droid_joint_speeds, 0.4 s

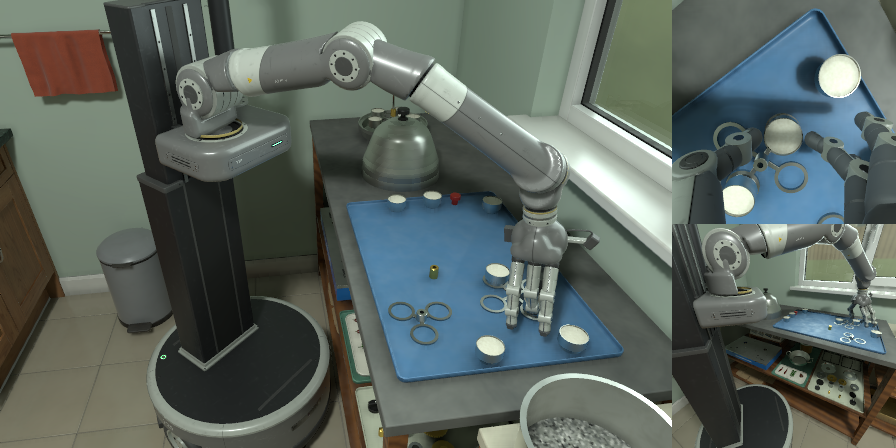R joints -8 68 8 53 -26 57 84, 824 152 834, 18 2 -98, 12 -99 0, 53, tips 0 -40 176, 30 94 176, 0 37 178, -30 94 176. Torso joints 781. Base. Camera 980 -709 1508, -52 66 -54, 79 61 -2

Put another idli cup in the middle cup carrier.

[0.08, -0.11, 0.00, -0.09, 0.02, 0.04, -0.12, 0.51, 0.000, -0.019, 0.000, 0.000, 0.061, -0.037, 0.000, 0.022, 0.000, 0.000, 0.061, -0.033, 0.000, 0.000, 0.000, 0.000]
